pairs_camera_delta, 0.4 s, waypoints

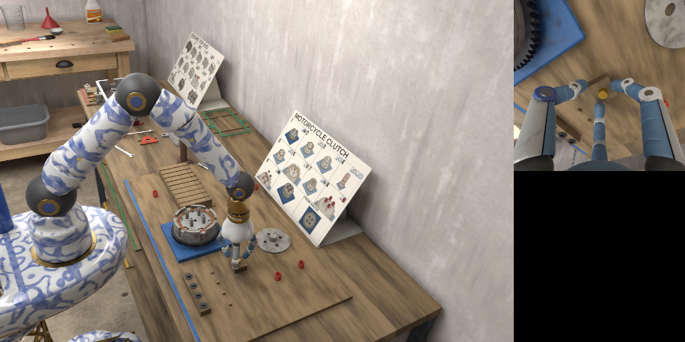R -59 246 1194, -7 83 55, 85 34 -41, 40, tips 0 -28 147, 24 14 147, -24 14 147. Base. Camera 919, 7 -83 -56

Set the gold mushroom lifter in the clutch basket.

position x=+0 y=+0 z=+0 grip=-12 thumb thumb_x=+0 thumb_y=+0 thumb_z=+0 index index_x=-9 index_y=-5 index_z=+1 middle middle_x=+9 middle_y=-5 middle_z=+1 | base forward=+0 left=+0 turn_left=+0.0
